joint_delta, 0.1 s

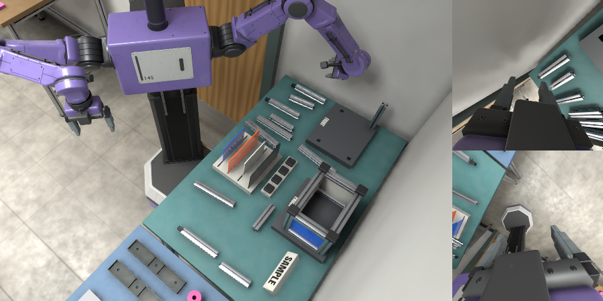R joints 150 64 57 128 -19 -116 96, 357 -229 342, 0 0 -100, 0 -100 0, 94. L joints 159 34 -66 100 -15 -74 46, 83 661 205, -65 -3 -76, 73 -28 -62, 51. Torso joints 824. Base. Camera 1058 65 1239, -53 9 -84, 15 99 1

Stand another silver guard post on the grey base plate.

R500498500499500501500500 L528566442482591474234500 B500500500
